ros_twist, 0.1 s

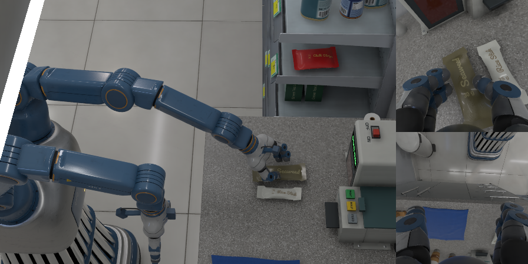R 486 -298 1131, 0 0 -100, 0 100 0, 115, tips 0 -72 116, 15 70 117, -15 70 117. L 793 13 960, 67 -6 -74, -30 -93 -20, 33, tips 0 28 116, 15 -27 118, -15 -27 118. Camera 693 -1047 2584, -7 58 -81, 100 6 -5

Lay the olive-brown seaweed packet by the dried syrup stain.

right_twist: {linear: {x: 0.000, y: 0.000, z: 0.000}, angular: {x: 0.00, y: 0.00, z: 0.00}}
right_gripper: {position: 0.115}
right_thumb: {thumb_x: 0.000, thumb_y: 0.000, thumb_z: 0.000}
right_index: {index_x: 0.000, index_y: 0.000, index_z: 0.000}
right_middle: {middle_x: 0.000, middle_y: 0.000, middle_z: 0.000}
left_twist: {linear: {x: 0.005, y: -0.002, z: -0.065}, angular: {x: 0.00, y: 0.00, z: 0.00}}
left_gripper: {position: 0.032}
left_thumb: {thumb_x: 0.000, thumb_y: -0.022, thumb_z: 0.000}
left_index: {index_x: 0.000, index_y: 0.010, index_z: 0.000}
left_middle: {middle_x: 0.000, middle_y: 0.010, middle_z: 0.000}
